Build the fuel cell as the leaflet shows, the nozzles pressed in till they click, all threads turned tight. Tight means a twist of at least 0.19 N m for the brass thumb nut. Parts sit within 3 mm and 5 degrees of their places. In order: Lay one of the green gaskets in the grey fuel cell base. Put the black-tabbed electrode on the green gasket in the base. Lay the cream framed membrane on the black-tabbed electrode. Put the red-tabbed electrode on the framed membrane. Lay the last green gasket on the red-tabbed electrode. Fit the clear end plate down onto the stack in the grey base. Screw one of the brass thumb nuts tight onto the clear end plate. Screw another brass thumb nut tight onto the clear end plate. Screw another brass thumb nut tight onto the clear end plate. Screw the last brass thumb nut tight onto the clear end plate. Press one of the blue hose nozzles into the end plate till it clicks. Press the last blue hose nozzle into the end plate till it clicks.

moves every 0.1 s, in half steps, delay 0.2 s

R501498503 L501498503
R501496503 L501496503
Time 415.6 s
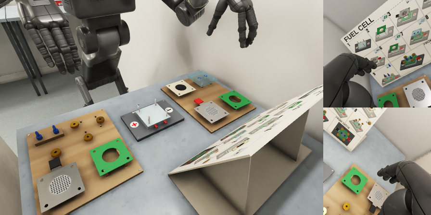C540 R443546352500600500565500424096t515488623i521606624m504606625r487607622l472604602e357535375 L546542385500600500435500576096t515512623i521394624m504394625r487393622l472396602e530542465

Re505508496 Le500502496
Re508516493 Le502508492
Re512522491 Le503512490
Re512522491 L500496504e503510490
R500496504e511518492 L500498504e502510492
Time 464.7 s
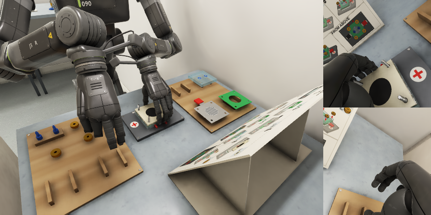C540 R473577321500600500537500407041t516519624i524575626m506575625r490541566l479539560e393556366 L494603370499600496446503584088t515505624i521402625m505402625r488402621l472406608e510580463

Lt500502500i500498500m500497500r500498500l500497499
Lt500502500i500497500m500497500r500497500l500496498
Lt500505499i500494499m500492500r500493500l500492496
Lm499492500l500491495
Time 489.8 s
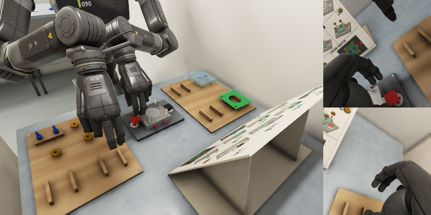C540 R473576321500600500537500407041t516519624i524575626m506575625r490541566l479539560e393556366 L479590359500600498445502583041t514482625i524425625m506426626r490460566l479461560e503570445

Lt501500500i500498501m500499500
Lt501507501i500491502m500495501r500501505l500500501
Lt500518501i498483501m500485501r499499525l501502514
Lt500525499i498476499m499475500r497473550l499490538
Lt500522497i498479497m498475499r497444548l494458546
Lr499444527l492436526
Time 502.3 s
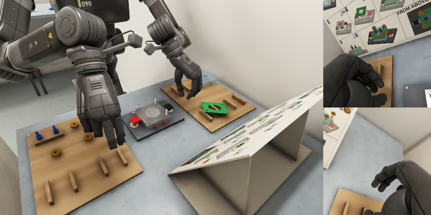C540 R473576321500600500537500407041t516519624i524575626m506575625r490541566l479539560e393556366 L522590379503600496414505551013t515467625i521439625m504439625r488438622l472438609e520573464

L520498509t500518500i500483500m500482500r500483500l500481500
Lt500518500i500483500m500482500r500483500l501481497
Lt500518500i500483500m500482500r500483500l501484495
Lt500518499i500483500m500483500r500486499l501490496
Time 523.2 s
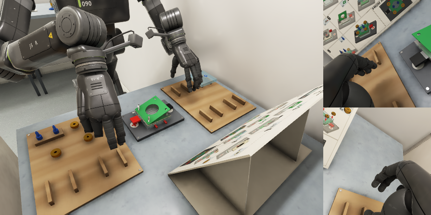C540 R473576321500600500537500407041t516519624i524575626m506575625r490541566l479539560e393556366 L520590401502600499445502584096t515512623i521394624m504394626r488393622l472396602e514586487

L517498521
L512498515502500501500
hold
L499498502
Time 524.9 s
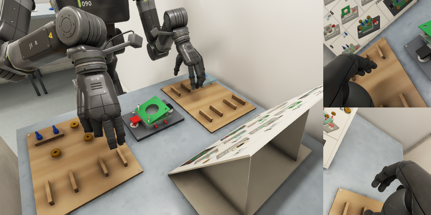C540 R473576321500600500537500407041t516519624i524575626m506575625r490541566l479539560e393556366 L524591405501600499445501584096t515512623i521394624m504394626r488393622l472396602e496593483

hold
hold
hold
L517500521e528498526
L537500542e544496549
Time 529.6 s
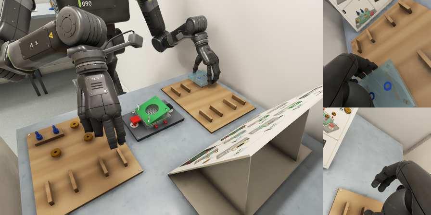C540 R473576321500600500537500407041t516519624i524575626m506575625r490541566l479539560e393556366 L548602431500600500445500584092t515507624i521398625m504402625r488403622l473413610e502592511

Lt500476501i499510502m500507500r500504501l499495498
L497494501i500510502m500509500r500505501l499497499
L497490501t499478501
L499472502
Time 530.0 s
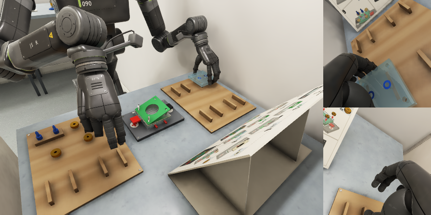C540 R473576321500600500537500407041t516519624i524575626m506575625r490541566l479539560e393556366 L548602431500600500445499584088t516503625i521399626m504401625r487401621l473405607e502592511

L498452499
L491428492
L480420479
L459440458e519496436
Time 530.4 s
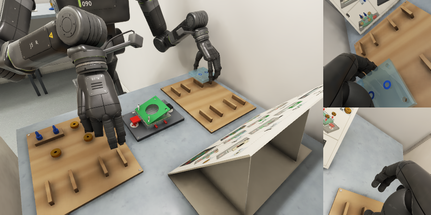C540 R473576321500600500537500407041t516519624i524575626m506575625r490541566l479539560e393556366 L547596431500600500445500584087t516503625i521400626m504401625r487401622l472404606e504591509

L438472434e495504429
L425494421t498478501
L424498420
L424500420
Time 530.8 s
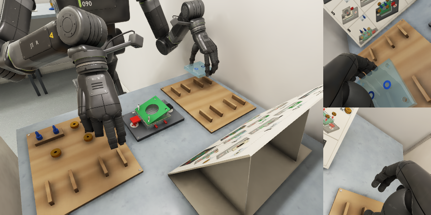C540 R473576321500600500537500407041t516519624i524575626m506575625r490541566l479539560e393556366 L537587419500600501445499584087t515503625i521400626m504401625r487401622l472404606e507590494

L426498421e494494441
L424498420e511484445
L426498421e517480446
L426500421e519474440
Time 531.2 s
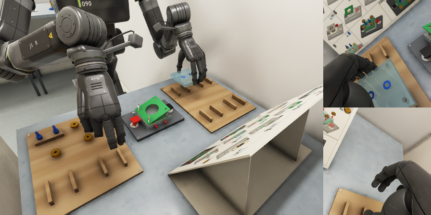C540 R473577321500600500537500407041t516519624i524575626m506575625r490541566l479539560e393556366 L524587404500600501445499584087t515503625i521400626m504401625r487401622l472404606e504590484

L424500420t497478501r501505501e525466437
L426498421e529458435
L427498422e525452430
L429500423e520450427
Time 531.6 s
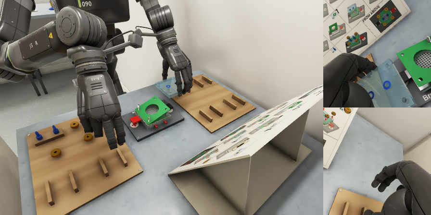C540 R473576321500600500537500407041t516519624i524575626m506575625r490541566l479539560e393556366 L509588388500600501445499584087t514503625i521400626m504401625r488401622l472404606e508585473

L432502430e514450430
L448512448e502466451
L471524471e493490478
L490522491t500478501r500504501e491504496
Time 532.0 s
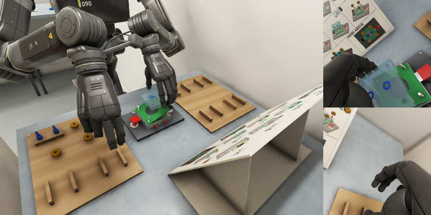C540 R473577321500600500537500407041t516519624i524575626m506575625r490541566l479539560e393556366 L495588373500600501445499584087t513503624i521400626m504401625r488401622l472404606e513575459

L497508501e496504499
hold
L501498503
hold
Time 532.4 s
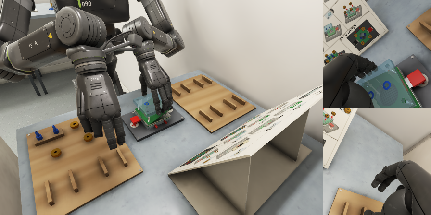C540 R473576321500600500537500407041t516519624i524575626m506575625r490541566l479539560e393556366 L492592370500600501445500584087t513503624i521400626m504401625r488401622l472404606e512574456

L503502502500498500500
L506508502
L506514502
L505518503t501478501
L502524504
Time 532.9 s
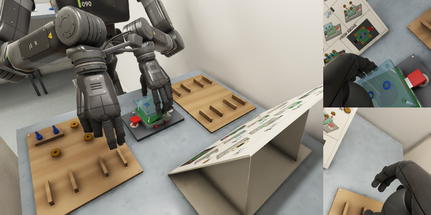C540 R473576321500600500537500407041t516519624i524575626m506575625r490541566l479539560e393556366 L493593370500600500444500583087t513503624i521400626m504401625r488401622l472404606e512575457

L502530504
L502532504
hold
Lt502475501m500506501r500502500
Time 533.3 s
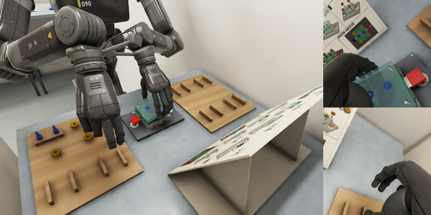C540 R472576321500600500537500407041t516519624i524575626m506575625r490541566l479539560e393556366 L493596370500600500445501583088t514504624i521401626m504402625r488401622l472403606e511576458

hold
hold
L504508505
L504494505
L502480504
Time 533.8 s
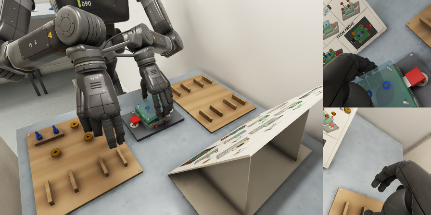C540 R472576321500600500537500407041t516519624i524575626m506575625r490541566l479539560e393556366 L493597370501600499445501583088t514504624i521400626m503401625r488401622l472402606e511576458

L502468504
L502468504
Lt499477501i499510502m500508500
hold
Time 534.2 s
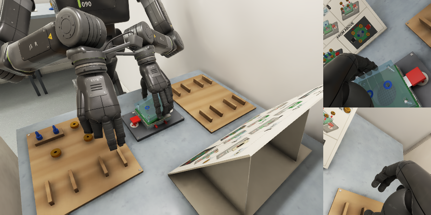C540 R473577320500600500537500407041t516519624i524575626m506575625r490541566l479539560e393556366 L493595370500600502445498584088t516503624i522400626m504401625r488401622l472402606e511575457

hold
Lt496478501l500501501
L503486502495500497500
L505488503490502493500
L506492506488502492500t496478501m501509500l500499499
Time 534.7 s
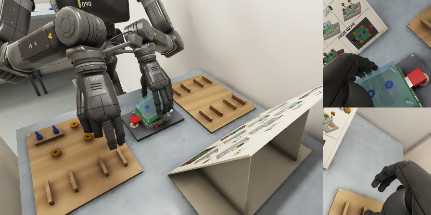C540 R473577321500600500537500407041t516519624i524575626m506575625r490541566l479539560e393556366 L493594370499600502445498583087t516502625i521400626m504400626r488400622l472404607e511575456

L506500506
L505510503
L505524503
L506526502e503502509
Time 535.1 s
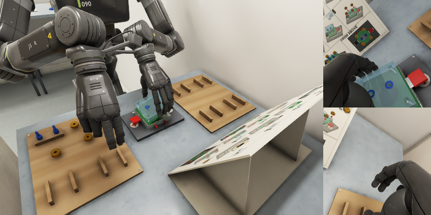C540 R472576321500600500537500407041t516519624i524575626m506575625r490541566l479539560e393556366 L493594370502600497446504584087t516503625i521400626m504400626r488400622l472404606e512576459

hold
Lt495476500i500509502m500507500r501504501l500500501
L505518503
hold
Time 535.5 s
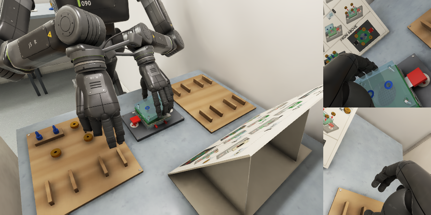C540 R472576321500600500537500407041t516519624i524575626m506575625r490541566l479539560e393556366 L493596370503600495446506584087t516503625i521400626m504401625r488401622l472404606e512576460

L505514503t495476501r500502500l500498499
L507502504l500499500
L507486504
L505472503
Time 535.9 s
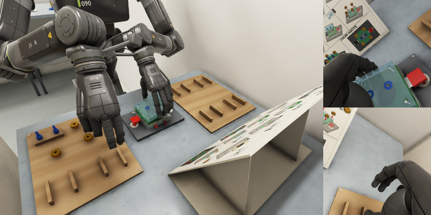C540 R472576321500600500537500407041t516519624i524575626m506575625r490541566l479539560e393556366 L493596370503600495445506584088t515503624i521400626m504401625r488401622l472402606e512576459

L505462503r500503500l500502501
L505464503
L504474505
Lt506481500i499504500m500505500r500503500l500501501
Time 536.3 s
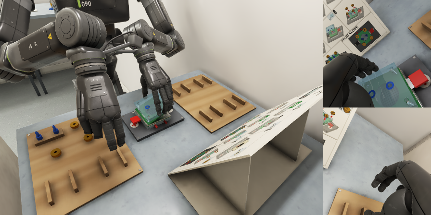C540 R473577321500600500537500407041t516519624i524575626m506575625r490541566l479539560e393556366 L493592370502600497445504584082t514501625i521405627m504403625r488402622l473404607e512575458

Lt508485499i499504500m500504500
Lt508485499m500504500r499503500
L499498497497500498500t507484499i500502500m500505500r499503500l500502501
L498500499493500496500t507483499i500503499m500506500r500503500l500503501
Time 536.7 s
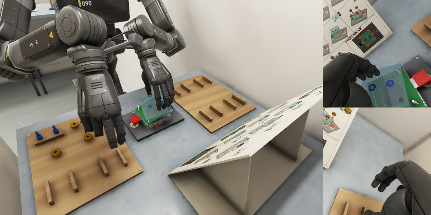C540 R473576321500600500537500407041t516519624i524575626m506575625r490541566l479539560e393556366 L494590371503600496446505584066t508491625i520412628m504408625r488405622l473406607e513575458

L496504499492500494500t507482499r500503500
L497506498490500493500t507481498i500503499m500504500r500503500l500504501
L498506496487500494500t508481498i500503499m500504500r500503500l500504501
L498504496489500495500t508480498i500504500m500504500r500503500
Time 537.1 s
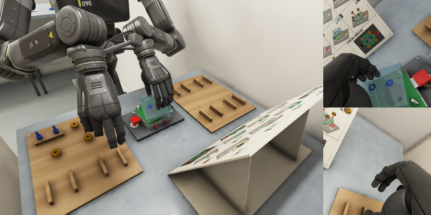C540 R473576321500600500537500407041t516519624i524575626m506575625r490541566l479539560e393556366 L494591371506600493446509584060t508489625i520416627m505414625r488409622l473409608e513575459

L496504495491500496500i500502500r500503500l500502501
Lt509481498r500503500
Lr500503500
Lr500503500l500499500
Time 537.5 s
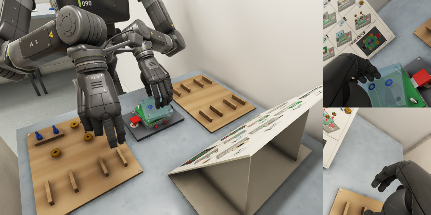C540 R473576322500600500537500407041t516519624i524575626m506575625r490541566l479539560e393556366 L494592372510599487447516583055t506488624i520419627m505416625r488413622l473412610e514577462

Lr500503500
L498500492t509482499
Lt509491501i500494500m500496500r500496501l499496498
Lt508510502i501483500m499485501r500488501l500492497
Lt508522500i501481499m499481500r500478500l500487494
Lt507520498i501483497m500483500l500489495
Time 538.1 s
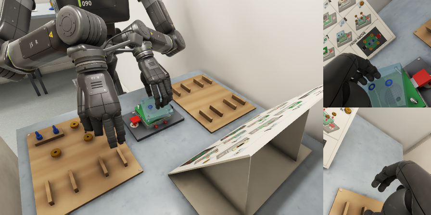C540 R473576322500600500537500407041t516519624i524575626m506575625r490541566l479539560e393556366 L494592372510599487447517583057t506489624i520418627m505416625r488416622l473411609e514577462

L499498502500498500500t504514497r500490499l499492496
L499498504t501504499r500497499l499494497
hold
hold
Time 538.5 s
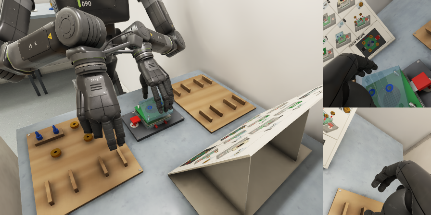C540 R473577321500600500536500407041t516519624i524575626m506575625r490541566l479539560e393556366 L494592370510599486447517583096t515512623i521396624m504395626r487394622l473400605e513577462

L499496502
L499494502
L499490502
L501488503
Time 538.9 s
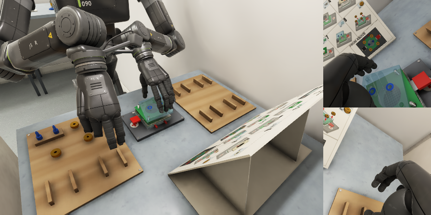C540 R473576321500600500537500407041t516519624i524575626m506575625r490541566l479539560e393556366 L494592370510599486446517583096t515513623i521395624m504394626r487393621l472396602e513577462

L501486503
L501484503
L499484502
L499484502
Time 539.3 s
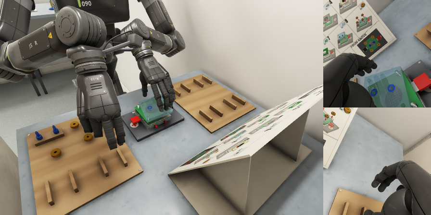C540 R473576321500600500537500407041t516519624i524575626m506575625r490541566l479539560e393556366 L494590370510599486446517583096t515513623i521395624m504394626r487393621l472396602e513577461

hold
L501494503
hold
hold
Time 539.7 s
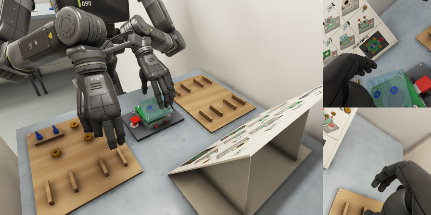C540 R473576321500600500537500407041t516519624i524575626m506575625r490541566l479539560e393556366 L494588370510599486446517583096t515513623i521395624m504394626r487393621l472396602e513576460

hold
L498502496509508497500
L496506492519514496500
L493508488525518495500
L495510489528520495500
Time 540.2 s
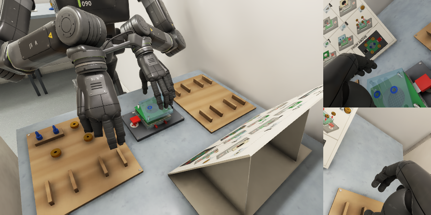C540 R473576321500600500537500407041t516519624i524575626m506575625r490541566l479539560e393556366 L494588370511599490449514585096t515513623i521395624m504394626r487393621l472396602e513575459

L494512491526520493500
L494516494522518496500
L498522499514510497500e502490489
L503524502
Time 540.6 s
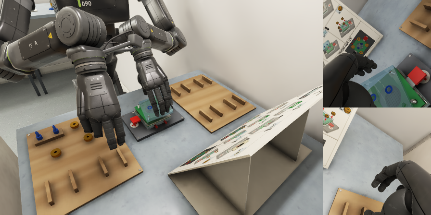C540 R473577321500600500537500407041t516519624i524575626m506575625r490541566l479539560e393556366 L493591368514599507461499592096t515513623i521395624m504394626r487393621l472396602e513571453

L504518505
L502508504
hold
hold
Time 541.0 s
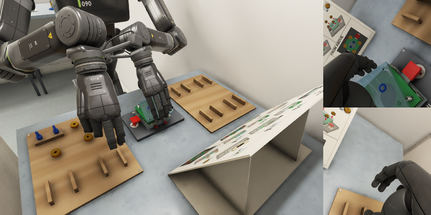C540 R473577321500600500537500407041t516519624i524575626m506575625r490541566l479539560e393556366 L493595368515598511464496593096t515513623i521395624m504394626r487393621l472396602e513570452

hold
hold
hold
L502496504
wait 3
Lt500495501i500510501m500504499r500506500l500503502
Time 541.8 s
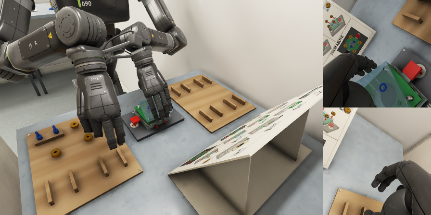C540 R473576321500600500537500407041t516519624i524575626m506575625r490541566l479539560e393556366 L493595368515598510464496593096t515513623i521395624m504394626r487393621l472396602e513570453

hold
Lt500495501i500508501m500505500r500505500l500503502
L499498502t500493501i500500501m500506501r500506500l500503502
Lm500506500r500506500l500504502
Lt500499500m500505500r500501500l500504502
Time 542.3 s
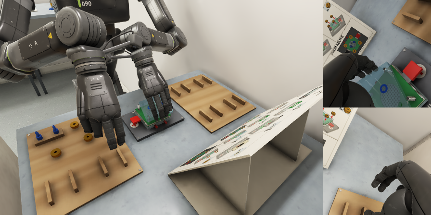C540 R473577321500600500537500407041t516519624i524575626m506575625r490541566l479539560e393556366 L493595368515598510464496593091t515507624i521402625m504399625r488400621l472399604e513570452

Lt500492502i499506501m500501500r500502500l500504502
Lt500483502i499511501m500503500r500503501
Lt500475502i499514501m500505500r500504501
L501498503i500512501m500506500
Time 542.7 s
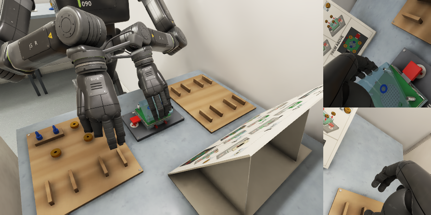C540 R473577321500600500537500407041t516519624i524575626m506575625r490541566l479539560e393556366 L493595368515598510464496593089t515506624i521402626m504401625r487402621l473404607e513570452

Li500513501
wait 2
L501496503498500503500
L502496504496500507500
L502494504493500507500
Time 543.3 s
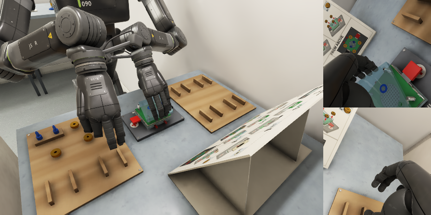C540 R473577321500600500537500407041t516519624i524575626m506575625r490541566l479539560e393556366 L493595368515598510464496593087t515504625i521403625m504402625r487402622l473405607e513570452

L502492504492500509500
L502492504492502512500
L504490505491502513500t499477502
L504488505491500513500
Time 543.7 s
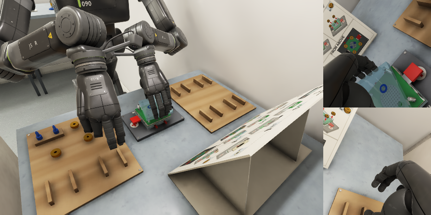C540 R473576321500600500537500407041t516519624i524575626m506575625r490541566l479539560e393556366 L493595368509599506464498593087t516504625i521403625m504402625r487402622l473405607e514571455

L504486505492500512500
L502482504494500508500
L501476503
L499470502
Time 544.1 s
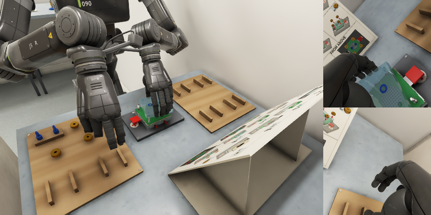C540 R473576321500600500537500407041t516519624i524575626m506575625r490541566l479539560e393556366 L494593368501600501465500594087t515504625i521403625m504402625r487402622l473405607e516573458

L499470502
L499480502
hold
hold
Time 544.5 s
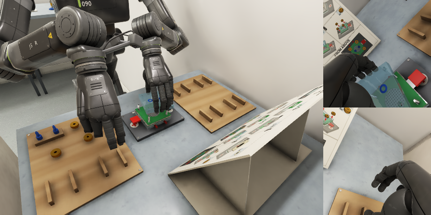C540 R473577321500600500537500407041t516519624i524575626m506575625r490541566l479539560e393556366 L494588368500600500465500594087t515504625i521403625m504402625r487402622l473405607e516572457

hold
Rt499499500i500501500 Lt498477501
Rt499492502i500509502m500505501r500500503l500500501
Rt499482501i499519501m499515501r499501526l501498514
Rt500475499i498525499m498524501r497527551l499510538
Rt501477497i497518498m498525499r497556549l494540546
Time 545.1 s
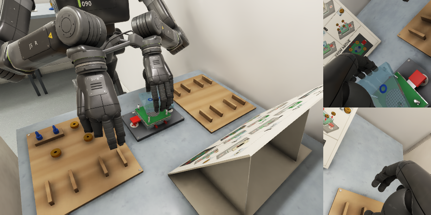C540 R473576321500600500537500407046t515517625i524578626m506576626r490541566l479539560e393556366 L494588368500600500465500594087t514504625i521403625m504402625r487402622l473405607e516571457

Ri498511497r499556527l491561527
Rr500539505l494552503
Rr500518498l500524495 Lt501477502m500506501
Rl501508497
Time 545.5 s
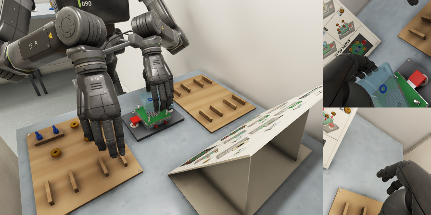C540 R473577321500600500537500407096t515488623i521602625m504605626r487594623l472586609e393556366 L494588368500600500465500594087t514504625i521403625m504402625r487401622l473405607e517571457

Rl500504498 L513494506500496500500
Rr500501500l499504498 L535492509500490500500
L560488511500486500500
L578486514500482500500
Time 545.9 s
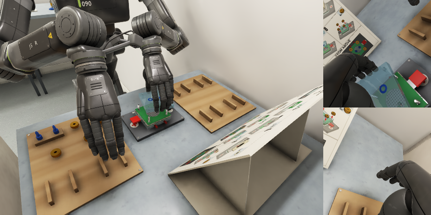C540 R473577321500600500537500407096t515488623i521602626m504606626r487606621l472602604e393556366 L494587368500600500464500593087t515504625i521403625m504402626r487402622l473405607e517571457

R504500515501498498500 L584486515500478500500
R511506537502496494500 L585486517500476500500
R518512563503494488500 L584484515498478499500e531484518
R523518583506490484500 L585484517499478497500
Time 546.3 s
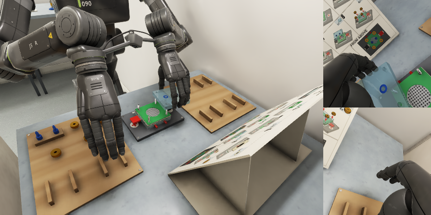C540 R473577322500600500537500407096t515487623i521602626m504606626r487607622l472604602e393556366 L508585371500600500453500588087t515504625i521403625m504402626r487402622l473405607e521570460

R529520597508488481500 L585486517501478498500
R530522602508488481500 L585486517500478500500
R531524601508488481500 L585484514500478500500
R531524598508488481500 L584484515500478500500
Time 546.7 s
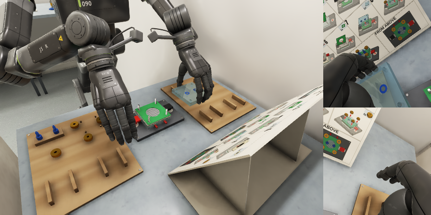C540 R478580337510599504543499410096t515487623i521602626m504606626r487607622l472605602e391563371 L525583374500600500440500580087t515504625i521403625m504402626r487402622l473405607e527567464

R533526594508488481500 L578486514500480500500
R532530589508490481500e497536534 L566488513498482499500
R531530576506490484500 L545490509499488497500
R526524558506492487500 L521494505
